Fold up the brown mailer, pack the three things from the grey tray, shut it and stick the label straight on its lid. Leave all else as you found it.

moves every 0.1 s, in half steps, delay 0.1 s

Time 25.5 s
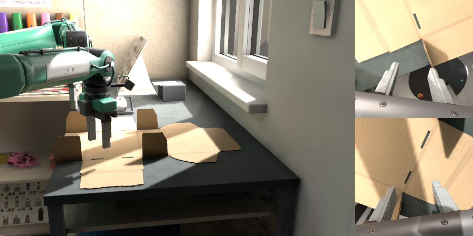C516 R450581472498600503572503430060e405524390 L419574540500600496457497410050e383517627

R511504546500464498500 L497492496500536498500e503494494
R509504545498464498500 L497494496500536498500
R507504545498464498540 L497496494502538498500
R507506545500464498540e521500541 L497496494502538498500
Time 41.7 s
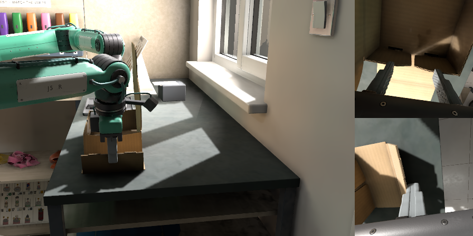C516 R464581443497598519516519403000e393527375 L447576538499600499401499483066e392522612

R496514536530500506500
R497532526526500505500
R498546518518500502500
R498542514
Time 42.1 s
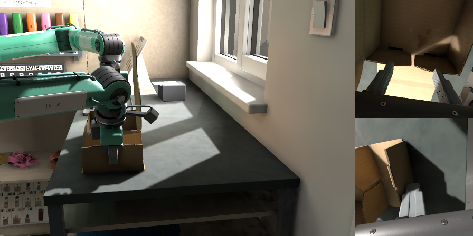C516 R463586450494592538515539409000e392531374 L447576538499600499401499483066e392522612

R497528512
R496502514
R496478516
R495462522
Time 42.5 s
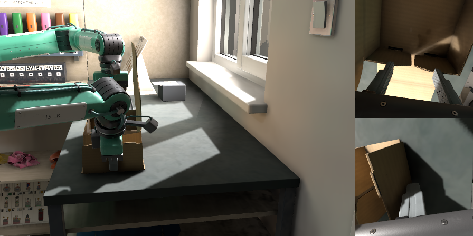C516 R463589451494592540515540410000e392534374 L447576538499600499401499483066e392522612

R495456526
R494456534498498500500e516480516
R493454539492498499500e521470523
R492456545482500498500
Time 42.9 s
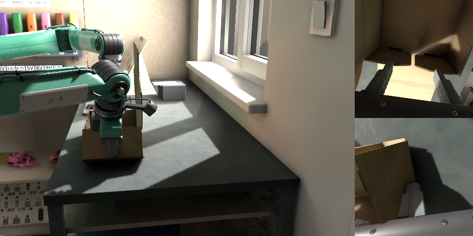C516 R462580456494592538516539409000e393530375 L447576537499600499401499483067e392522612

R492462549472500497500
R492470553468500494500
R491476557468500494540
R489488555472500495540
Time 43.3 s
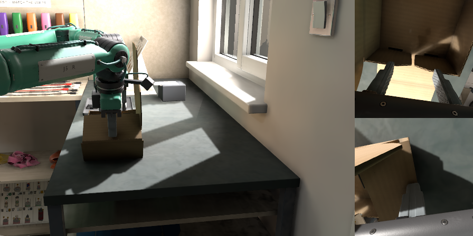C516 R460572466497598520516520403000e401523384 L447576537499600499401499483065e392522612

R492496549478498495540
R494502530488498499540
R499506510496500500536
R500508500
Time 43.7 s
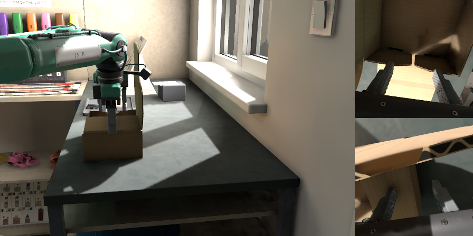C516 R459571474499600507517507402071e407518394 L447576537500600499401500483066e392522612

R500504500
hold
hold
R503514527509500495483
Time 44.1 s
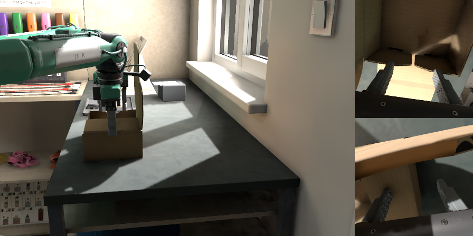C516 R459572474499600507517507402076e407519394 L447576537500600499401500483066e392522612

R504528549516500486478e505514505
R510534537513502477500
R514534516507504473494
R516534502500504468500
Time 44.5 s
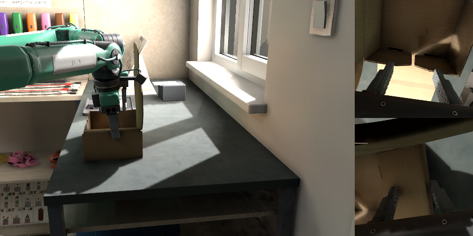C516 R460577481511598516517514402049e407521393 L447576537500600499401500483066e392522612

R516538498494504465489 L502528504
R515532496492502465500 L502516504
R511532495492502467490 L500500504
R505524491493502473500 L500488504
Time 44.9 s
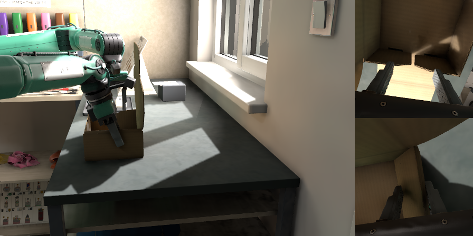C516 R463583479536593511518505402030e405523390 L447576538499600499401499483066e392522612

R499516490496500483489e497504496 L498480502
R499512488497500492500e497498496 L496470503
R499510492498500496490e500502500 L495470509500500500460
R499508492500502500491 L496478514500500500460
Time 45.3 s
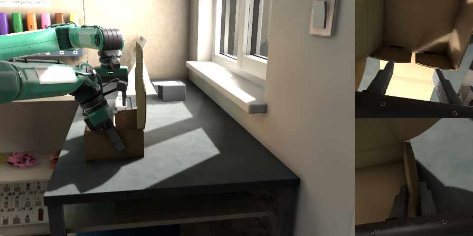C516 R464586478547588508518500402014e404523388 L447572538500600500401500483066e392520612

R499504494500500502494 L498488516500500500460
R498504496500500502494 L497496512500500500464
R498504498500502500494
hold
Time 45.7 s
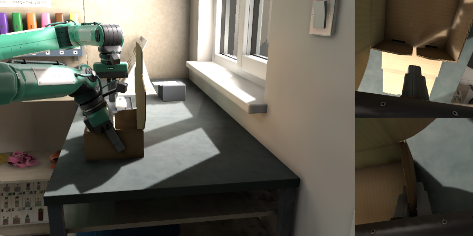C516 R464586477546588509518500402009e403524387 L446569541500600500401500483000e391518614

hold
R498504500500500500500
hold
hold
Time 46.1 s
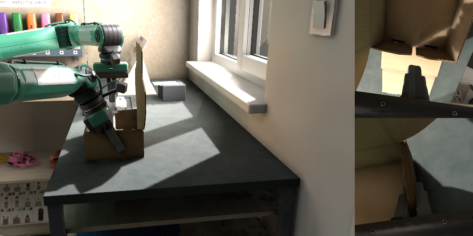C516 R464587477547588508518500402008e403524387 L446569541500600500401500483000e391518614

hold
hold
L496496500
hold
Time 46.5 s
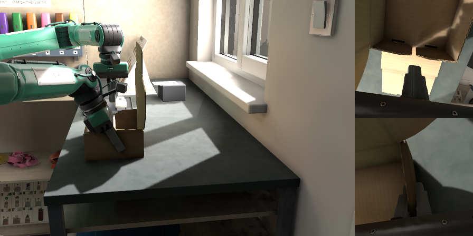C516 R464587477547588508518500402008e403524387 L446569541500600500401500483000e391518614

hold
L498500502
hold
R498504500500500500508 L498500504500498500500
R498508498494500499500 L492502513500486500500
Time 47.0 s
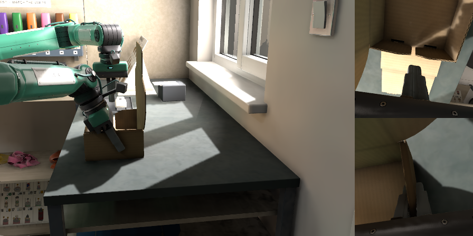C516 R464587477547588508518500402008e403524387 L446569541500600500401500483000e391518614

R500512496488500499500 L487506527500470500500
R500522496488502499508 L486508535500464500500e484500528
R498532498492502499508 L487508537498464500500e482498530
R498538498494500501508 L488508533498462500500
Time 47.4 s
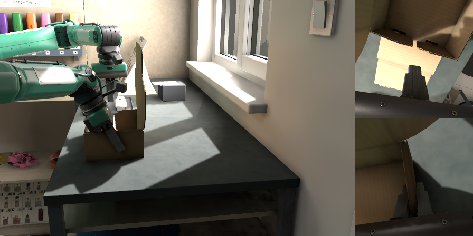C516 R464587476548588505518496402011e404524388 L444570546500600500406500465000e388518619

R498540498 L488508535500462500500
R500542498494502501508 L488508535500464500500
R500548498 L492512533500464500500
R502546500497500496508 L496514534500462500500
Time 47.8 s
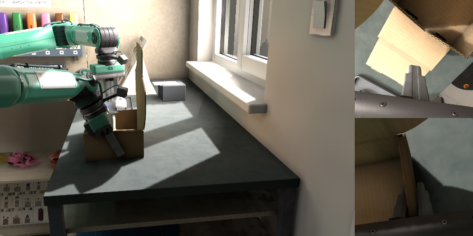C516 R464590476546589504517496402012e405525389 L441572553501600500420500440000e384519625

R502546500 L498516532500462502500
L500518534500464502500
L500518532500464500500e483502522
L500516532500462500500e486500518
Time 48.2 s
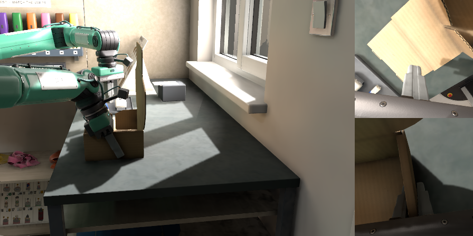C516 R463591476544590504517496402011e405525389 L440575560500600500440500420000e381521630

L502516532500464500500e486504518
L502518534500464500500e486508518
L502518532500462500500e486510518
L502518532500462500500e486504516
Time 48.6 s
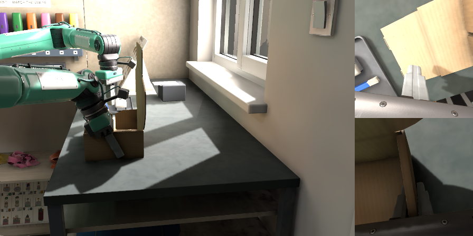C516 R463591476544590504518496402011e405525389 L440579567501600500465500406000e377521635

L500516532500464502500
L500516532498464502500
L502518534498464500500
R506534501 L502518534500462500500
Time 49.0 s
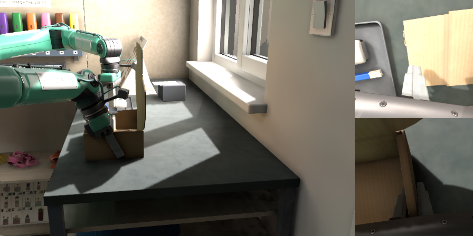C516 R463591476544590504518496402011e405525389 L439583574500600500493500400000e374523639

R506526501 L500518530500464500500
R506524501 L500512518500478500500
hold
R504524500 L500498502
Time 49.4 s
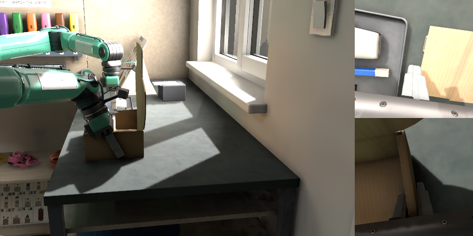C516 R463591476544590504518496402012e405526389 L439587581500600499517499402000e371525642

hold
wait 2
L502500500
L502500498
L502500498
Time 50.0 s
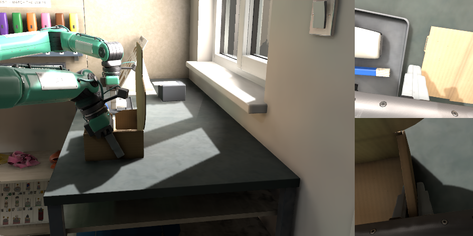C516 R463591476544590504518496402011e405525389 L440586581500600500517500402000e371525642

hold
hold
L500524498500498500500
L502544496
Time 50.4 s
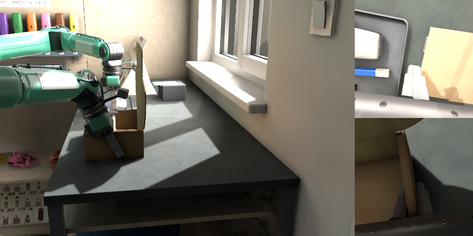C516 R463591476544590504518496402011e405525389 L440587581500600500518500402000e371525642

L502542496
L500530496e504510497
L501514488e509500491
L502504480
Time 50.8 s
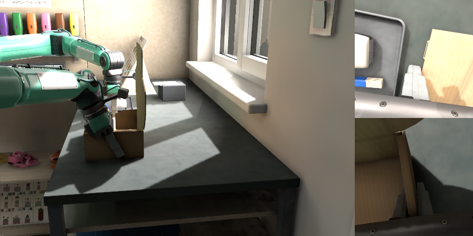C516 R463591476544590504518496402011e405525389 L440595580500600500518500402000e372528641

L504504482
hold
hold
L501496490
L501488490
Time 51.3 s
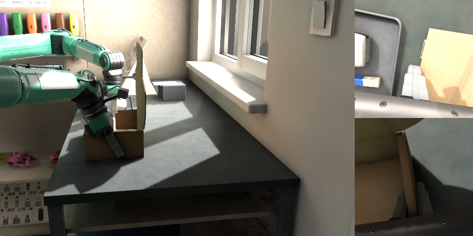C516 R464591476544589504518496402011e405525389 L440595579500600501519501402000e374528640

L501478490
L502472486
L502470484
L502468482
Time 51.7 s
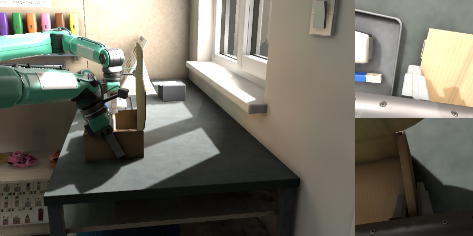C516 R464591476545589504518496402011e405525389 L440591578500600501518501402000e374526640

L503468478
L505468474
L505470472
L503480476498500500500
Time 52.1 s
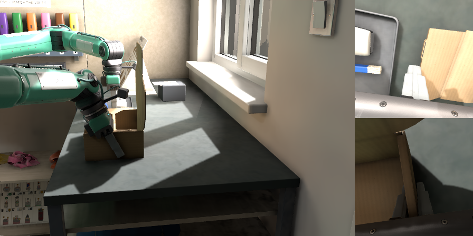C516 R464591476545589504518496402011e405525389 L441584576500600501519501402000e375523638

L500506504e498498502
L494534532
L494554534
L496560520
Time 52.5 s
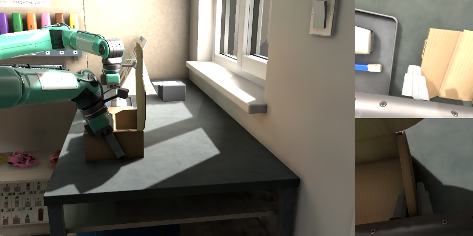C516 R464591476545589504518496402011e405526389 L441585577500600501519501402000e374523639

L499546508
L500526500
L501510492
L502500486
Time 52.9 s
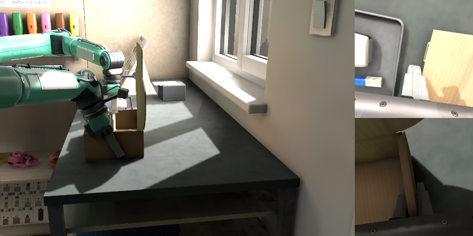C516 R464591476545589504518496402011e405525389 L440594579500600500519500402000e373528641

L501486488
L501472490
L501466488498500500500e500482498
L504464484494500499500e500482498
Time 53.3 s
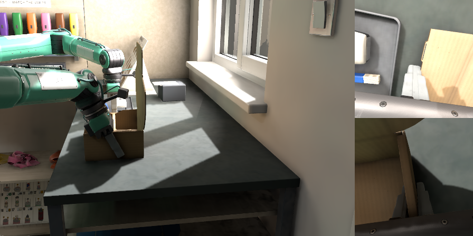C516 R464591476545589504518496402011e405526389 L440592578500600500519500402000e374527640

L504464480492500499500
L505468476490500499500
L505476472484500496500
L506482466478500495500
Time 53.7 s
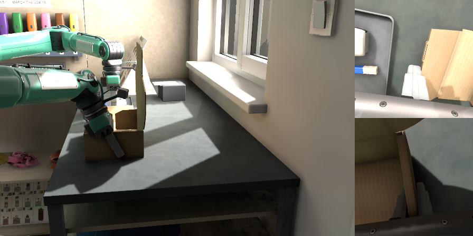C516 R464591476545589504518496402011e405525389 L441584574501600495518495402000e374524639

L507488463476500495500
L507496457472500495500
L507506459470500494500
L506516465470500494500
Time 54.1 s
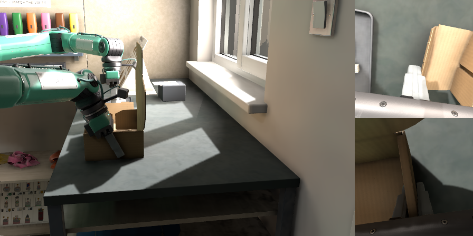C516 R464591476545589504518496402011e405525389 L442582567504597478518478404000e373528641

L505532476474500497500e491536511
L504544482482500498500
L504554484490500499500
L503532488
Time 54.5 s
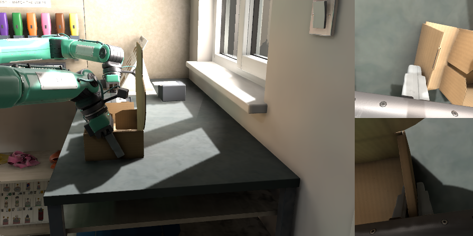C516 R464591476545589504518496402011e405525389 L443588562507592461517461410000e371535643

L501502490
L502478486
L502462480
L503456474
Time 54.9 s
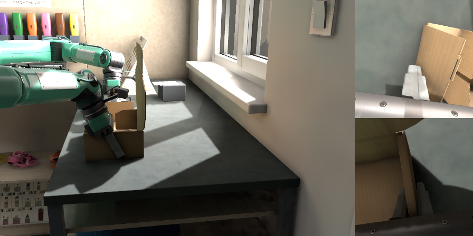C516 R464591476545589504518496402011e405525389 L444589560508591460517459410000e371536643

L504456468504500500500
L505456462510500501500e530462467
L505458456518500504500
L506460450526500505500
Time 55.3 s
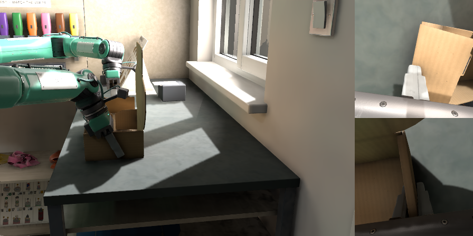C516 R464591476545589504518496402011e405525389 L445579554507593463517463409000e375530638

L508470447532500506500
L509478445532502506540
L508488447528502505540
L506496454522500505540
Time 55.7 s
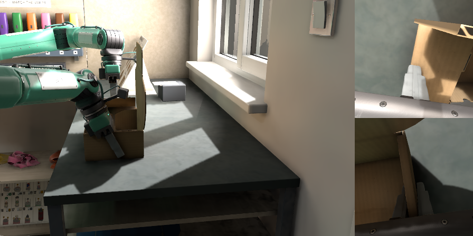C516 R464591476545589504518496402011e405525389 L447572543503599483518483403000e386520623

L503502474512500501540
L501506494504500500537
hold
hold
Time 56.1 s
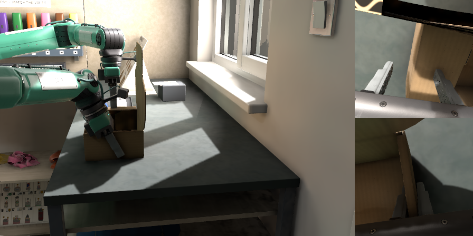C516 R464591476545589504518496402011e405525389 L448572537501600493518493402077e391517614

L500502502
hold
L502504498498500498483e500496498
L511516477493500491500
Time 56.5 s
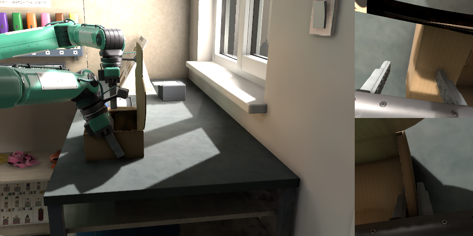C516 R464591476545589504518496402011e405525389 L448572537501600493518493402076e391518614

L517526462490498483485
L519534474495496475500
L517534494504496470495
L513532506512496469500
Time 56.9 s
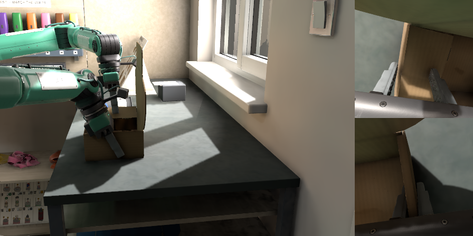C516 R464591476545589504518496402011e405525389 L451577532513598488518486403053e391519614

L513532508516496470489
L511530511520498470500
L507532507521500472490e506488483
L505524511517498478500
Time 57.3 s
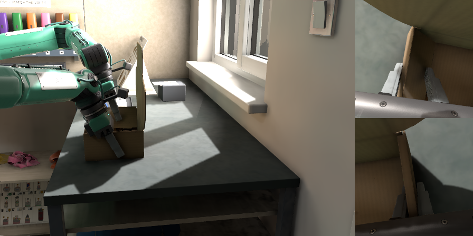C516 R464591476545589504518496402012e405526389 L453583534535594500518494402038e391518614

L501520508508500485488
L499518510503500494500
L499516506500500500490
L499514506500500502490
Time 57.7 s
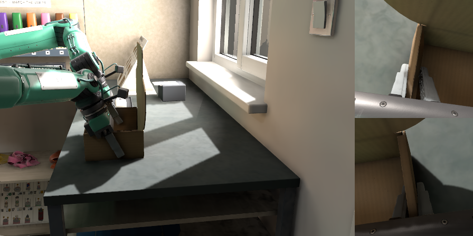C516 R464591476545589504517495402012e405526389 L453586536547588509518500402019e391516613

L500510504498500502493
L500510502500498502494
L500508500500498502495
hold
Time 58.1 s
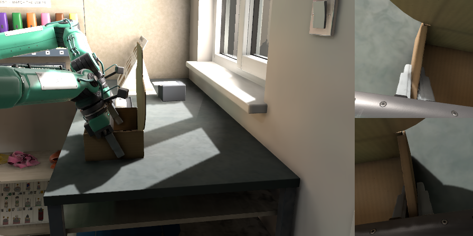C516 R464591476545589504517495402012e405526389 L453587537547588508518500402009e391517614

L500508500
hold
hold
hold
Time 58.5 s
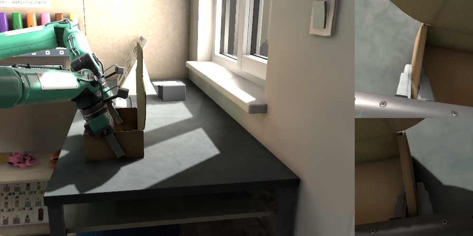C516 R464591476545589504517495402012e405526389 L453587537547588509518500402008e391517614

hold
hold
L500512502506498503508
L500518504512498503500
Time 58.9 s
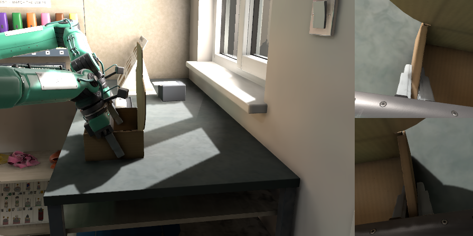C516 R464591476545589504517495402012e405525389 L453587537547588509518500402008e391517614

L500528504
L500538504
L500548504
L502546504508498501508
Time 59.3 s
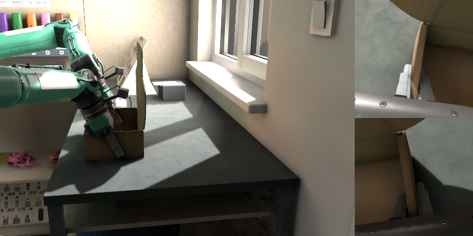C516 R464591476545589504517496402012e405526389 L453589537546588510517502402010e391518613

L502546502e510512483
L502548502506498499508
L504548502
L506548503
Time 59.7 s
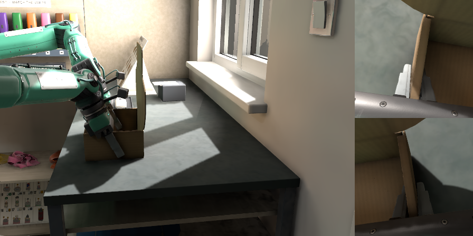C516 R464591476545589504517495402011e405525390 L452591537544589511518504402011e392518612

hold
hold
hold
L508544503
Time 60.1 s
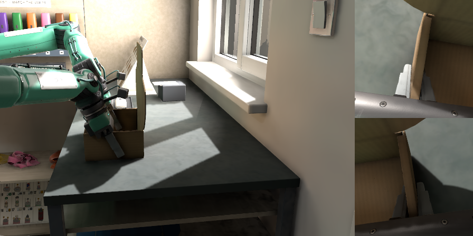C516 R464591476545589504517495402011e405526390 L452592537542590511518503402011e392519612

L508536503
L506528503
L506526503
hold
